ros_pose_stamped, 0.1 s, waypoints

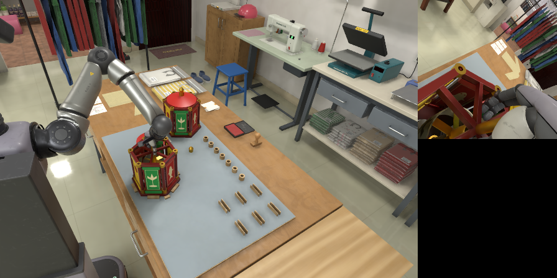R 173 -425 192, 0 0 -100, 97 25 0, 33, tips 12 12 104, 19 59 105, 6 57 106, -8 36 47. Base. Camera -678 -357 931, 73 -27 -63, -31 -95 5
pose: {position: {x: 0.1730, y: -0.4250, z: 0.1921}, orientation: {x: -0.614, y: -0.789, z: 0.000, w: 0.003}}
gripper: {position: 0.0335}
thumb: {thumb_x: 0.0118, thumb_y: 0.0120, thumb_z: 0.1045}
index: {index_x: 0.0188, index_y: 0.0594, index_z: 0.1052}
middle: {middle_x: 0.0063, middle_y: 0.0567, middle_z: 0.1062}
ring: {ring_x: -0.0081, ring_y: 0.0357, ring_z: 0.0473}
base: {forward: 0.0000, left: 0.0000, turn_left: 0.000}

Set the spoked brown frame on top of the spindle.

pose: {position: {x: 0.1732, y: -0.4250, z: 0.1920}, orientation: {x: -0.618, y: -0.786, z: -0.002, w: 0.001}}
gripper: {position: 0.0474}
thumb: {thumb_x: 0.0119, thumb_y: 0.0044, thumb_z: 0.1045}
index: {index_x: 0.0188, index_y: 0.0692, index_z: 0.1052}
middle: {middle_x: 0.0063, middle_y: 0.0697, middle_z: 0.1049}
ring: {ring_x: -0.0081, ring_y: 0.0344, ring_z: 0.0483}
base: {forward: 0.0009, left: 0.0000, turn_left: -0.001}
